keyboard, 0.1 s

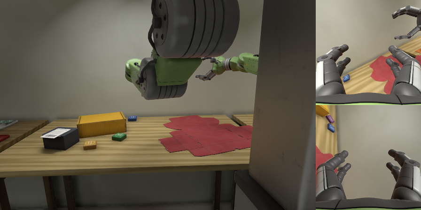R 241 46 1102, -68 10 73, 17 -94 29, 95, tips 18 -55 147, 18 55 147, -18 55 147, -18 -55 147. L 13 51 974, 39 5 92, 88 27 -39, 95, tips 18 56 147, 18 -55 147, -18 -55 147, -18 55 147. Base. Camera 402, -1 23 97, 100 3 0

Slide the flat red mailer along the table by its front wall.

R> d4 f23 s10 q2 l7 L> d20 f23 s6 k1 e4 j7
